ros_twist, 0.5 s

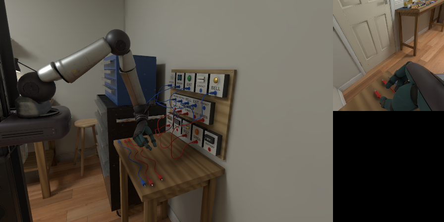R 479 -134 124, 39 -59 -71, -86 -51 -4, 10, tips 15 29 124, 15 64 126, 6 44 75, -10 40 66, -22 39 59. Base. Camera 200 -785 456, 46 86 -23, 89 -46 4

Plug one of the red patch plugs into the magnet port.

twist: {linear: {x: 0.021, y: -0.053, z: -0.089}, angular: {x: -0.05, y: 0.05, z: -0.67}}
gripper: {position: 0.010}
thumb: {thumb_x: 0.000, thumb_y: 0.000, thumb_z: 0.000}
index: {index_x: 0.000, index_y: 0.000, index_z: 0.000}
middle: {middle_x: 0.000, middle_y: 0.000, middle_z: 0.000}
ring: {ring_x: 0.000, ring_y: 0.000, ring_z: 0.000}
little: {little_x: 0.000, little_y: 0.000, little_z: 0.000}
cmd_vel: {linear: {x: 0.000, y: 0.000}, angular: {z: 0.000}}
